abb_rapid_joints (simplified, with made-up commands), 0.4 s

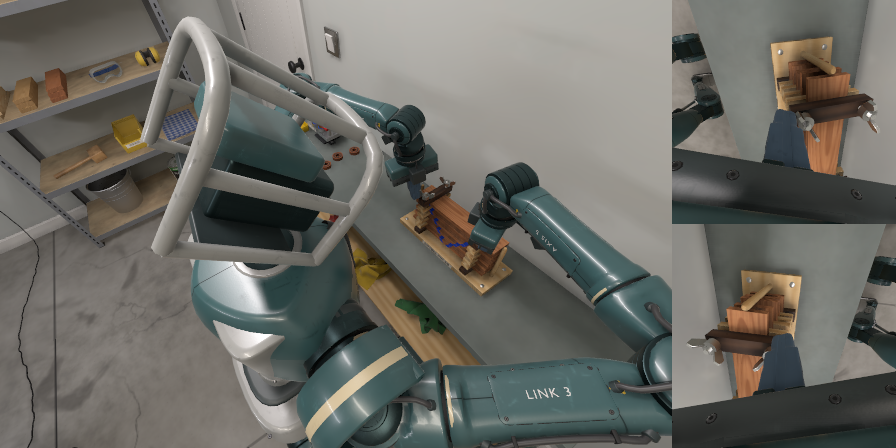R joints 109 36 -99 111 -82 80 146, 438 -100 174, 16 7 -98, -94 -30 -18, 0. L joints 105 39 -93 114 -85 84 147, 427 109 173, 16 -7 -98, 94 -30 17, 0. Torso joints 409. Base. Camera 6 -294 750, 27 59 -76, 84 -53 -11
T_ROB_R: MoveAbsJ [109.5,36.0,-99.0,110.7,-82.1,80.5,146.1], v10, fine, tool0;
T_ROB_R: g_MoveTo 0.0;
T_ROB_L: MoveAbsJ [105.0,39.2,-93.5,113.7,-84.5,84.2,146.6], v10, fine, tool0;
T_ROB_L: g_MoveTo 0.0;
Set_torso [409.4];
Set_base [0.0,0.0,0.0];

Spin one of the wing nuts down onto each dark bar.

T_ROB_R: MoveAbsJ [109.7,27.2,-99.2,106.2,-81.2,79.3,150.1], v150, fine, tool0;
T_ROB_R: g_MoveTo 0.3;
T_ROB_L: MoveAbsJ [103.4,36.2,-93.7,102.6,-85.1,84.4,138.6], v150, fine, tool0;
Set_base [0.0,0.1,0.0];
